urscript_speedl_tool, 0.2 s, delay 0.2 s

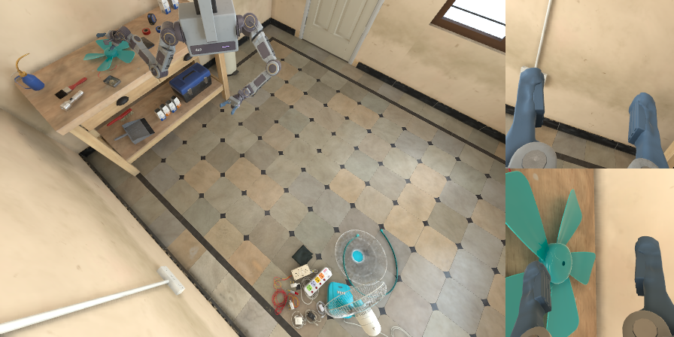R -950 812 1265, -92 36 13, -36 -93 4, 72. L -159 940 826, -55 -15 -82, -82 -9 56, 72. Base. Camera 1884, 0 91 41, 100 0 0

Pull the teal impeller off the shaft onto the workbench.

halt
